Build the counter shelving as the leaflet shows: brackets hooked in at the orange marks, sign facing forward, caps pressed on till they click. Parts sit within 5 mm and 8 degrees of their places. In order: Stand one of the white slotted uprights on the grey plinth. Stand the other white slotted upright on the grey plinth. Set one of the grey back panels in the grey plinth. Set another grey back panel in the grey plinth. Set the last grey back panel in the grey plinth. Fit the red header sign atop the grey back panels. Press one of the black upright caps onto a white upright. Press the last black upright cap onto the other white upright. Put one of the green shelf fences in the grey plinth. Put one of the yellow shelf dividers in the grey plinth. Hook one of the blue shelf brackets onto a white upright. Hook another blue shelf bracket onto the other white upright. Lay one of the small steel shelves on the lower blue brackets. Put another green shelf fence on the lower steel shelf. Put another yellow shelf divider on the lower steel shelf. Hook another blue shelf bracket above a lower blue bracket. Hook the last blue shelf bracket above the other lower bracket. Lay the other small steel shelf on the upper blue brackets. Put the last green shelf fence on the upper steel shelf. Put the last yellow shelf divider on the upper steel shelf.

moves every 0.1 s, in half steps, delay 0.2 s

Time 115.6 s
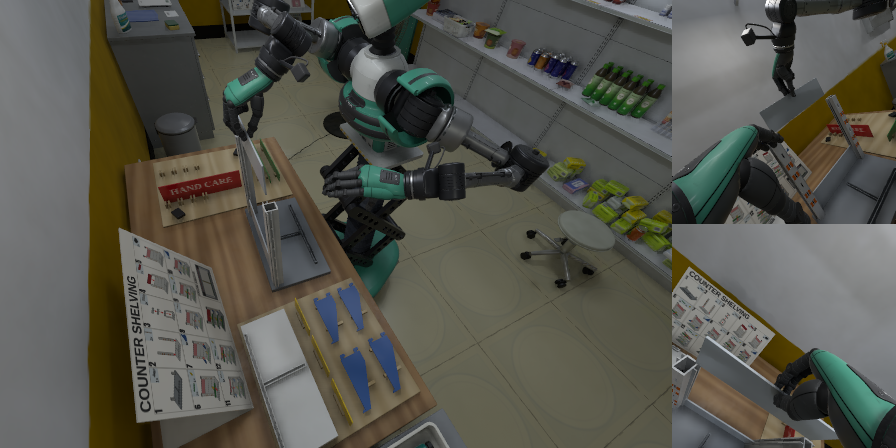C549 R459603403494600498410493456000t515540625i524554625m507554626r490543556l478542550e460571496 L518624378452585521586550494096t515512623i521394624m504394625r487393622l472396602e629617408

R501498502498500501500
R501506502496502499500
R501512502494504500500
R500510500
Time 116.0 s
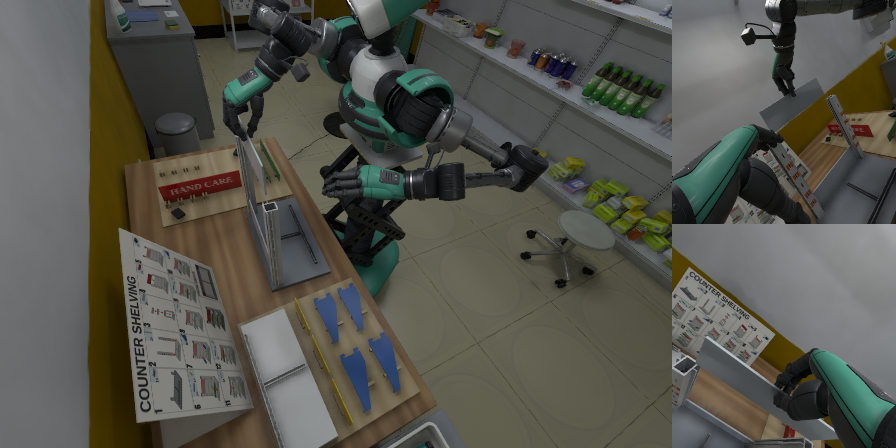C549 R458603403493600497410493457000t515540625i524554625m507554626r490543556l478542550e460571496 L518624378452585521586550494096t515512623i521394624m504394625r487393622l472396602e629618408

R500504500498502501500
hold
Ri497490496
R503500501
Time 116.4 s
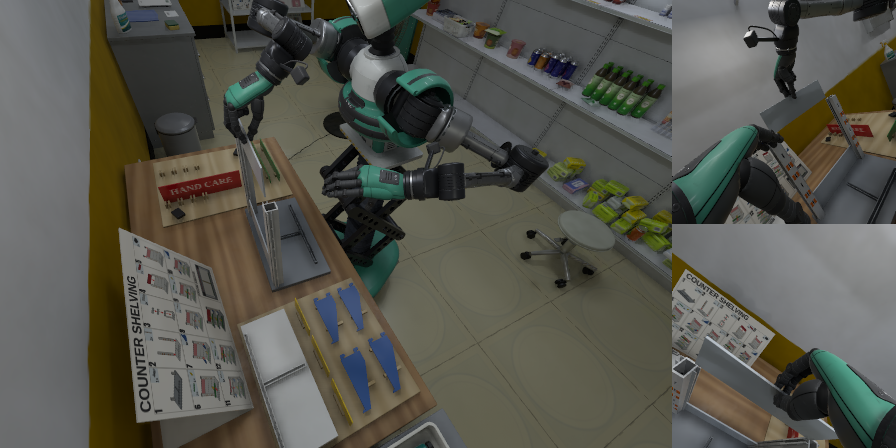C549 R458605403493600495409492459000t515540625i524554625m507554626r490543556l478542550e459572497 L518624378452585521586550494096t515512623i521394624m504394625r487393622l472396602e629618408

R503506501
R503514501
R501516502
R499512503
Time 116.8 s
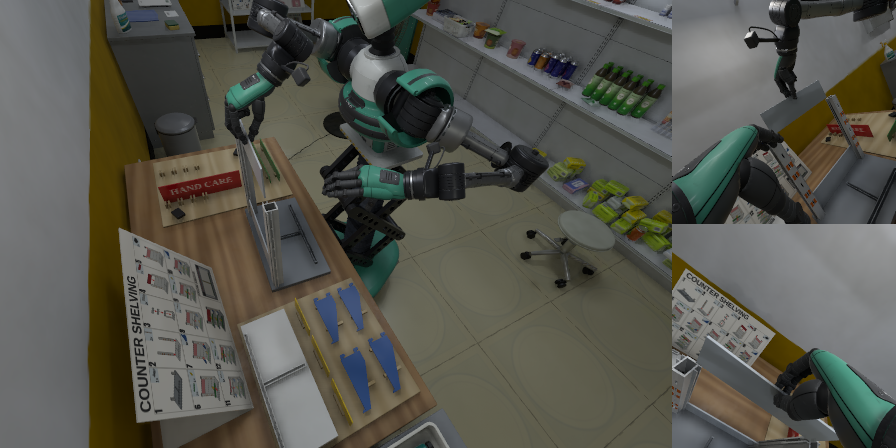C549 R459605403493600495409492459000t515540625i523554625m507554626r490543556l478542550e459572497 L518624378452585521586550494096t515512623i521394624m504394625r487393622l472396602e629618408

R497506505
R498504507503500501500
R499506504504500501500
R501508497505500503500
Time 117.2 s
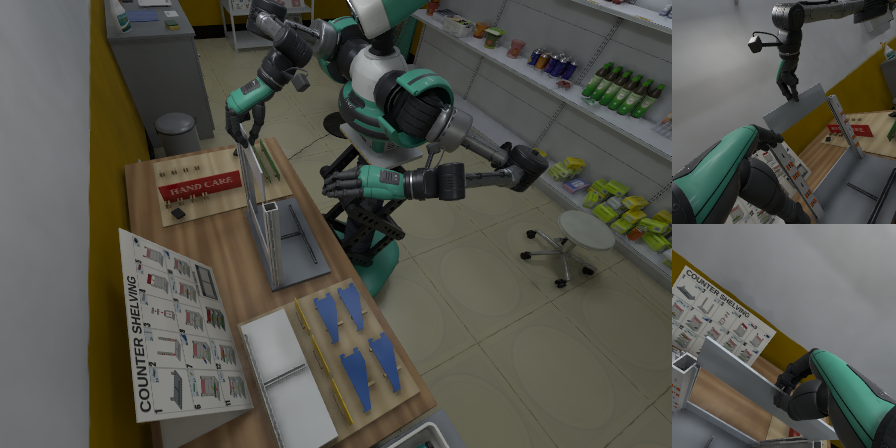C549 R458608403493600495409492459000t515540625i523554625m507554626r490543556l478542550e458573497 L518624378452585521586550494096t515512623i521394624m504394625r487393622l472396602e629618408

R503512495505502503500
R503512495
R503510497
hold
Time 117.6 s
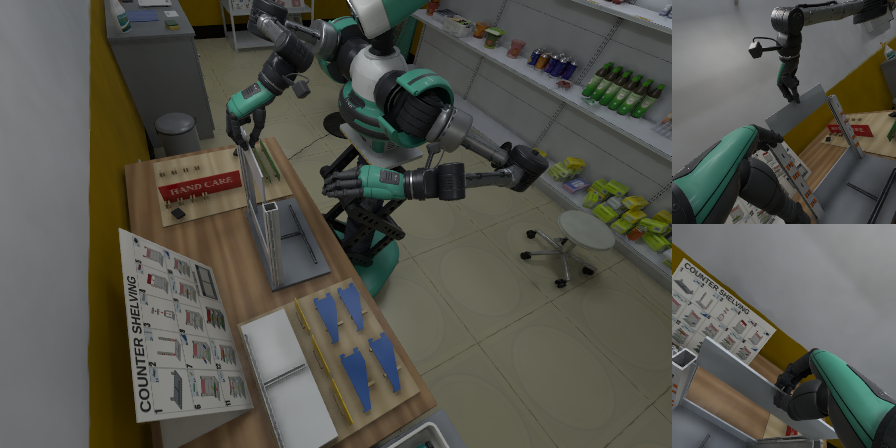C549 R459610403492600498409492459000t515540625i523554625m507554626r490543556l478542550e458574496 L518624378452585521586550494096t515512623i521394624m504394625r487393622l472396602e629618408

hold
hold
R500520500502500499500
R497544499503500497500
R499568498e492522496
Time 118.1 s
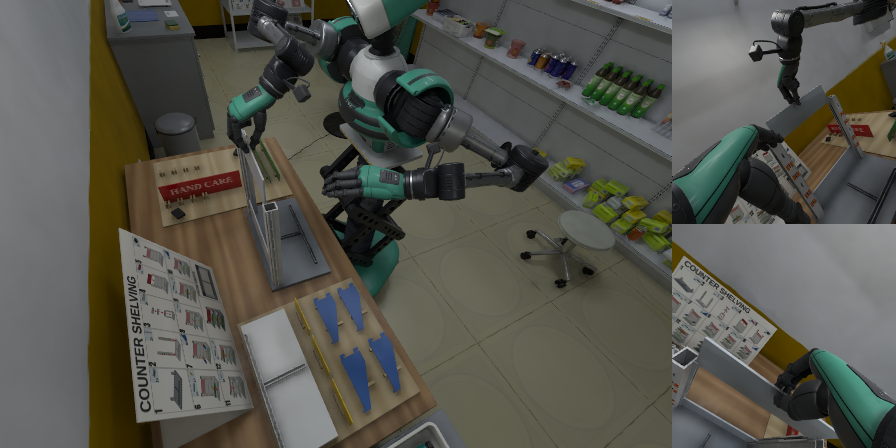C549 R459611403492600498409492459000t515540625i523554625m507554626r490543556l478542550e459574495 L518624378452585521586550494096t515512623i521394624m504394625r487393622l472396602e629618408

R499580498
R502590499
R502592499e487552494
R502590499e485570494
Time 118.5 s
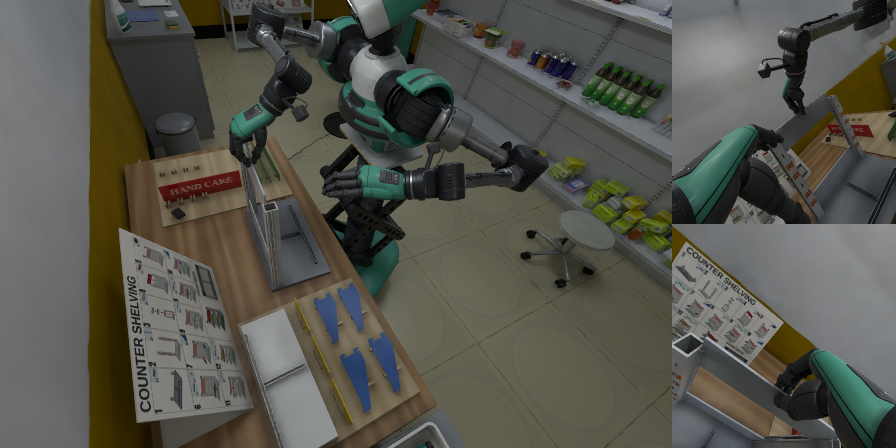C549 R459623402493600500409494459000t515540625i523554625m507554626r490543556l478542550e457579494 L518624378452585521586550494096t515512623i521394624m504394625r487393622l472396602e629617408

R502592499500498500500e487580494
R502592499e491586497
R504592499e497584497
R504588499e501584497
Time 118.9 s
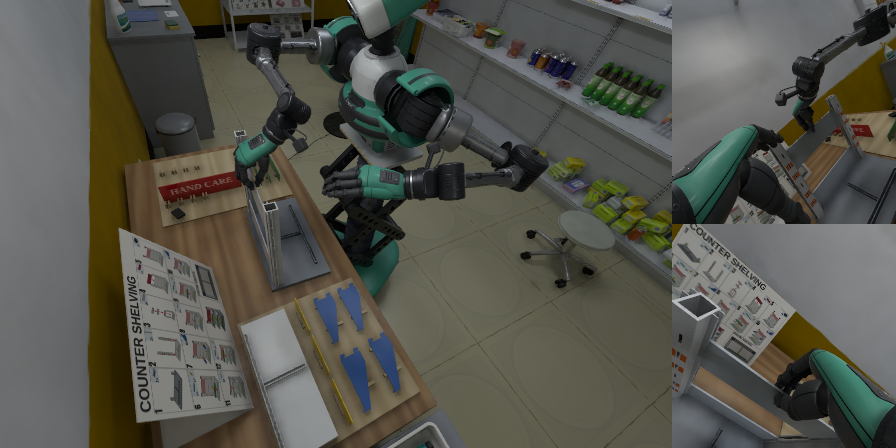C549 R459642402493600500409494459000t515540625i523554625m507554626r490543556l478542550e455592493 L518623378452585521586550494096t515512623i521394624m504394625r487393622l472396602e629617408

R503582497e506572498
R504564499e506560500
R504542499e507546502
R504528499e506532500
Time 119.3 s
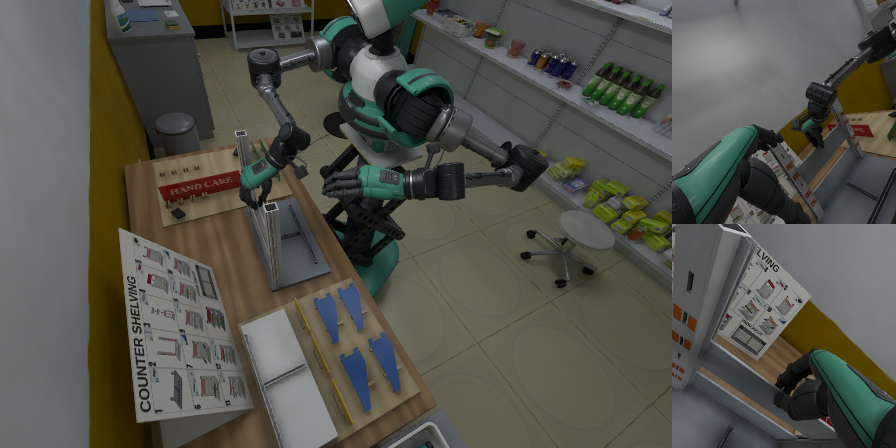C549 R459660402493600500409494459000t515540625i523554625m507554625r490543556l478542550e455608493 L518624378452585521586550494096t515512623i521394624m504394625r487393622l472396602e629618408

R502522499
R503512497
hold
R503500497
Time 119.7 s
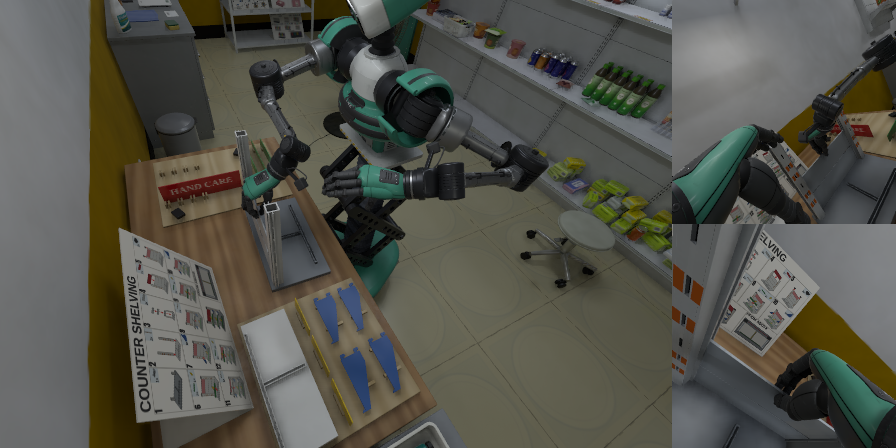C549 R459668402493600500409494459000t515540625i523554625m507554626r490543556l478542550e456616493 L518624378452585521586550494096t515512623i521394624m504394625r487393622l472396602e629618408

hold
Rt502515494i499493497m499494497
Rt501505498i500498499m500498499
Rt500499500i500501500m500501500
Rt500499500i500501500m500501500
Rt501498500i499502500m500502500
Rt501498500i500502500m500502500
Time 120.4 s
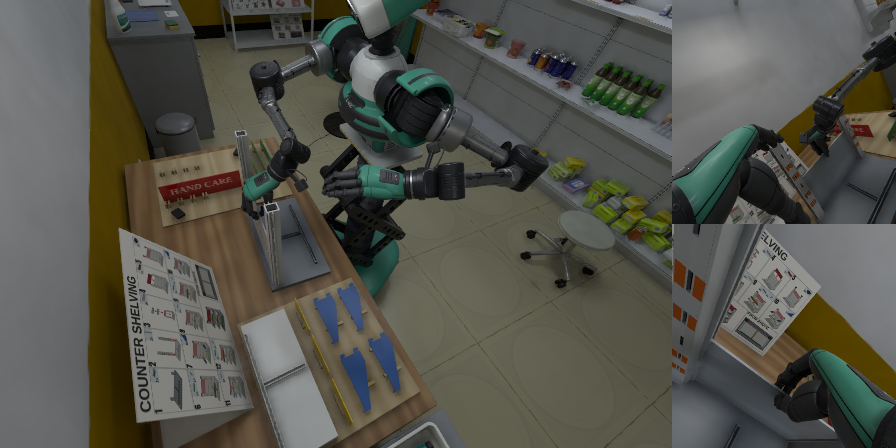C549 R459669401493600499409494459002t514539625i523556625m506556626r490543556l478542550e456616493 L518624378452585521586550494096t515512623i521394624m504394625r487393622l472396602e629618408

Rt500494500i500505500m500505500r500499502l500499501
Rt500490500i500510500m500510500l501497503
Rt500491500i500509500r500499505l500499504
Rt501494500i500505500l501498504
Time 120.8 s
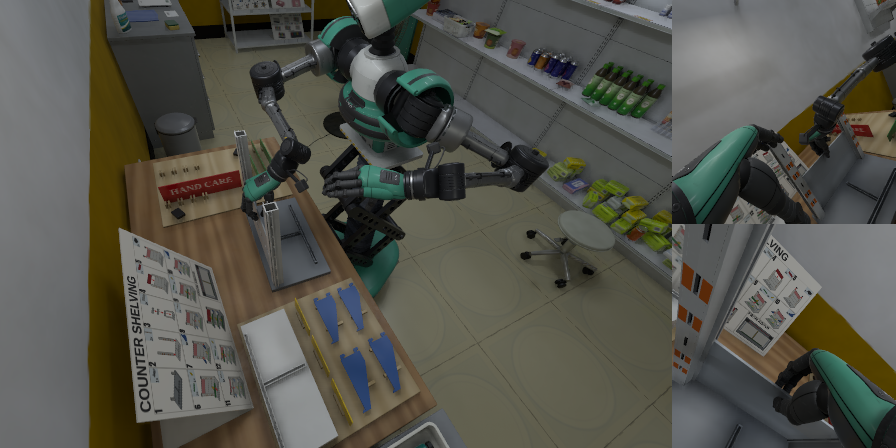C549 R459669401493600499409494459010t514535625i523560625m506560626r490542557l478541551e456616493 L518624378452585521586550494096t515512623i521394624m504394625r487393622l472396602e629618408

Rm500501500r500499507l501499505
Rr500499505
Rr500499503l500501503
Rr500500502l500500502
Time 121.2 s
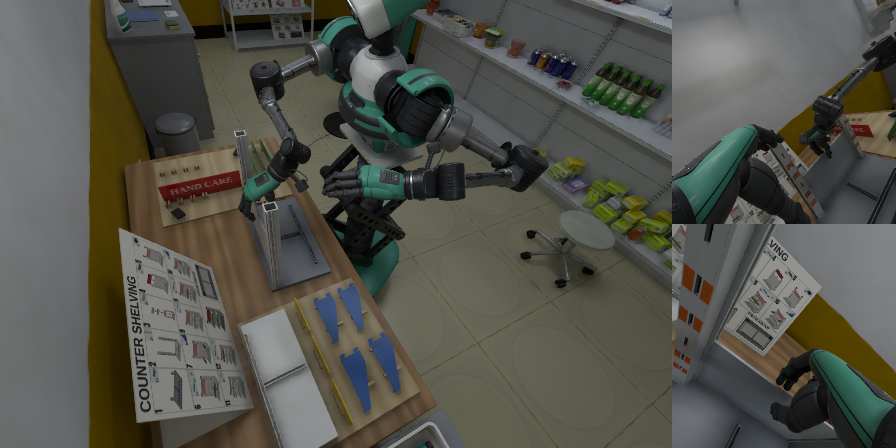C549 R459668401493600499409494459024t515527625i523567625m506567626r490541563l479539557e456616493 L518624378452585521586550494096t515512623i521394624m504394625r487393622l472396602e629618408

hold
hold
R500476500
R500448500
R500420500
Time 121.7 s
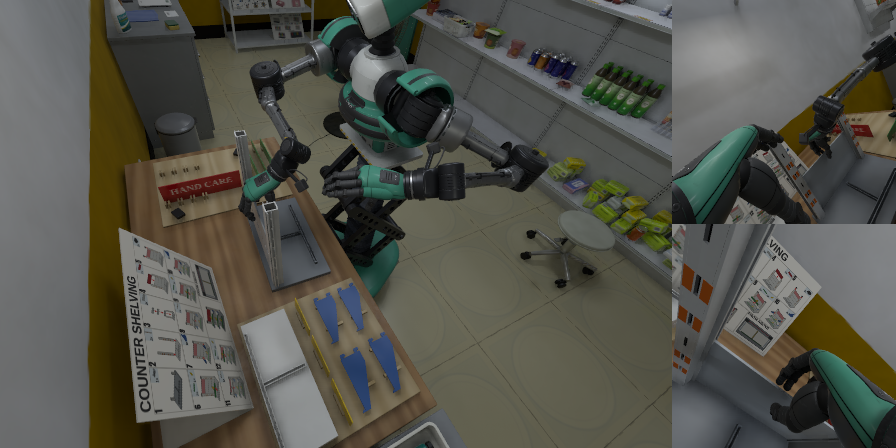C549 R459668401493600500409494459024t515527625i523567625m506566626r490540566l479539559e456616493 L518624378452585521586550494096t515512623i521394624m504394625r487393622l472396602e629618408

R500402500e493448498
R498384501e494418496
R497374499e499392498
R497370499e507382502
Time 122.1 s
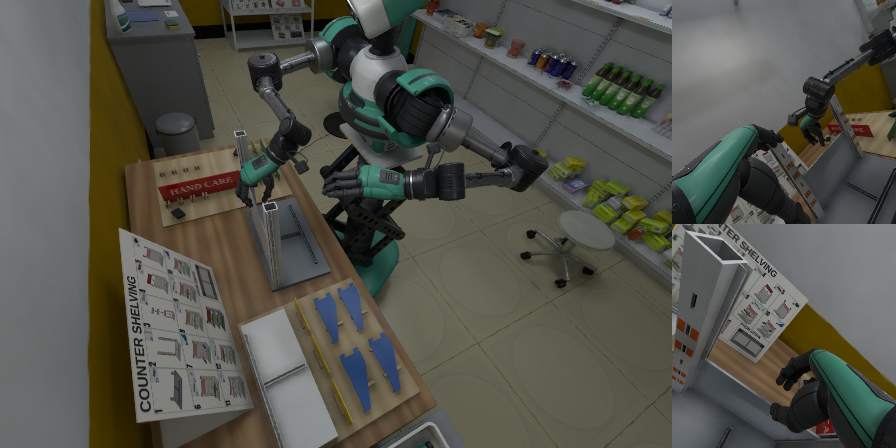C549 R459651401493600499409493459024t515527625i523567625m506566626r490540566l479539560e455610493 L518624378452585521586550494096t515512623i521394624m504394625r487393622l472396602e629618408

R500368500e516384503
R499370503e522392509
R497368505e527400512
R496370514498500501500e525410523
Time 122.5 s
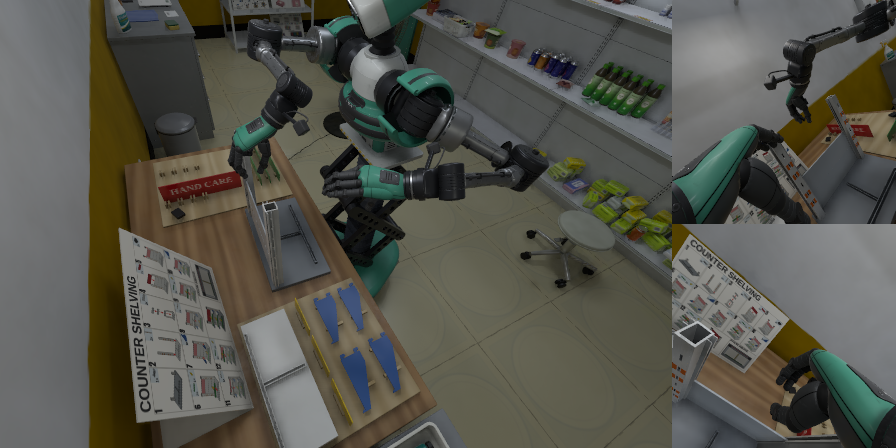C549 R459625402493600500409493458024t515527625i523567625m506566626r490540566l479539560e456587493 L518624378452585521586550494096t515512623i521394624m504394625r487393622l472396602e629617408

R496372525496498501500e520420534
R495378542496494501500e507438546
R493382555496492501500e497452554
R491390566494492502500e490462565
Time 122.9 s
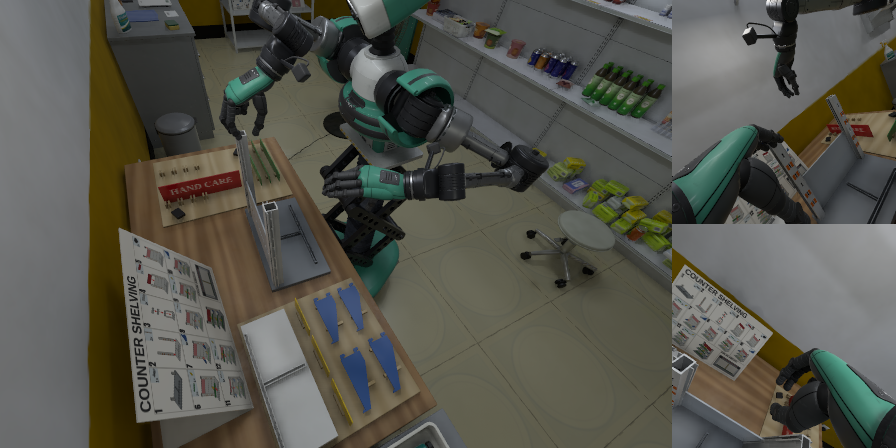C549 R458599405492600498410492457024t515527625i523567625m506566626r490540566l479539560e460568497 L518624378452585521586550494096t515512623i521394624m504394625r487393622l472396602e629618408

R489396575492492503500
R489408588492490503500
R488416597491488505500
R486440610491486505500
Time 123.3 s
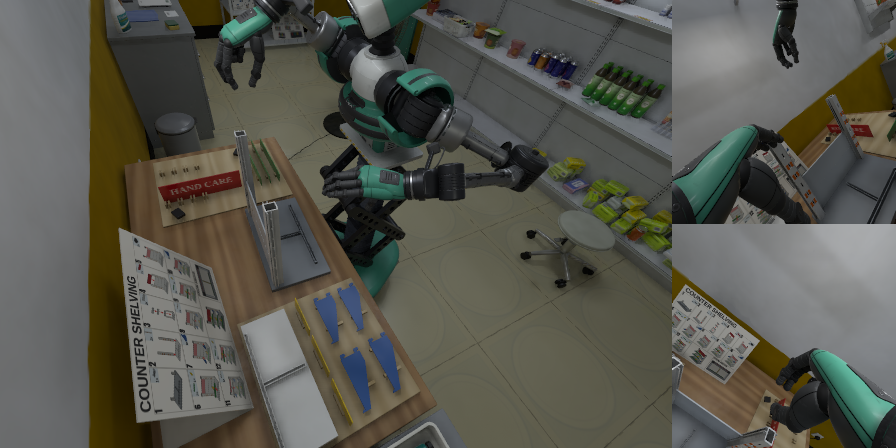C549 R457577419490599493413488452024t515527625i523567625m506566626r490540566l479539560e459560510 L518624378452585521586550494096t515512623i521394624m504394625r487393622l472396602e629618408

R485462621489484506500e472518623
R484484628489482504500e473536635
R482496630489482504500e484548640
R482502630489484504500e497558642
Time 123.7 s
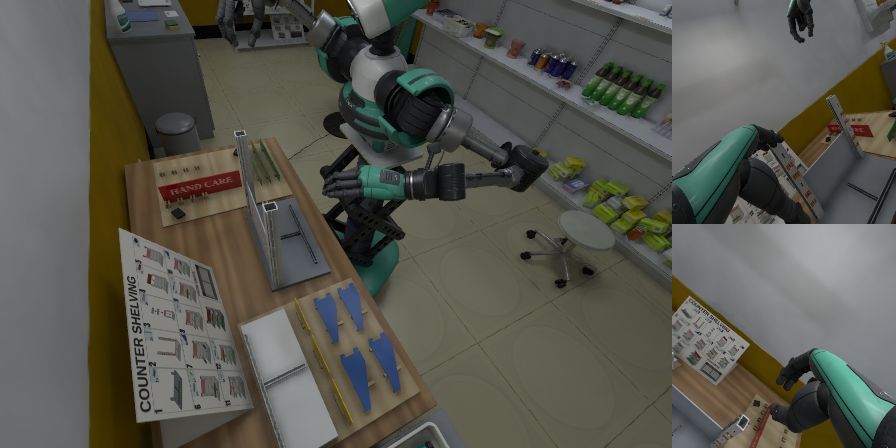C549 R454566441487598484419480445024t515527625i523567625m506566626r490540566l479539560e454560532 L518624378452585521586550494096t515512623i521394624m504394625r487393622l472396602e629618408

R485502632489484504500e510568638
R485502632489482504500e520582630
R482502630489482504500e539584628
R480500631489484504500e563576626
